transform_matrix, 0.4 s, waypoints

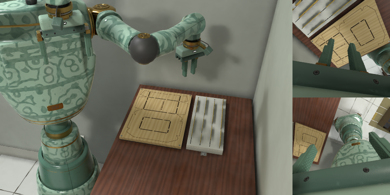R 344 56 514, 0 0 -100, 0 -100 0, 110. L 207 541 266, -1 1 -100, 12 -99 -1, 30. Base. Camera 1180 -36 961, -75 30 -59, 37 93 0
right matrix: 1.000 0.001 0.003 0.344 0.001 -1.000 0.002 0.056 0.003 -0.002 -1.000 0.514; gripper: 0.110
left matrix: 0.993 0.115 -0.005 0.207 0.115 -0.993 0.007 0.541 -0.004 -0.008 -1.000 0.266; gripper: 0.030
base: 0.000 0.000 0.000

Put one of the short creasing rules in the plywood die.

right matrix: 1.000 0.001 0.004 0.344 0.001 -1.000 0.003 0.056 0.004 -0.003 -1.000 0.514
left matrix: 0.943 -0.334 0.000 0.303 -0.334 -0.943 0.011 0.584 -0.004 -0.010 -1.000 0.154
